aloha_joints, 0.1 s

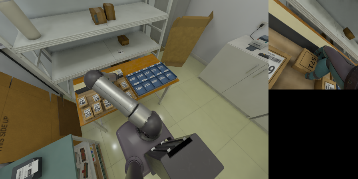R joints -28 71 -37 84 -66 -20 100, 677 35 815, 0 0 -100, 100 -6 0, 52, tips 15 1 125, 15 91 126, 6 43 74, -10 40 66, -21 39 59. Torso joints 746. Base. Camera 6 121 1620, 49 -27 -83, -47 -88 0
[-0.487, 1.244, -0.649, 1.469, -1.149, -0.341, 1.738, 0.54, 0.015, 0.001, 0.125, 0.015, 0.091, 0.126, 0.006, 0.043, 0.074, -0.010, 0.040, 0.066, -0.021, 0.039, 0.059, 0.746, 0.000, 0.000, 0.000]

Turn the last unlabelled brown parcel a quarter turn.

[-0.487, 1.244, -0.649, 1.468, -1.149, -0.341, 1.738, 0.35, 0.015, 0.017, 0.125, 0.016, 0.074, 0.126, 0.006, 0.043, 0.071, -0.010, 0.040, 0.063, -0.020, 0.039, 0.056, 0.746, 0.000, 0.000, 0.000]
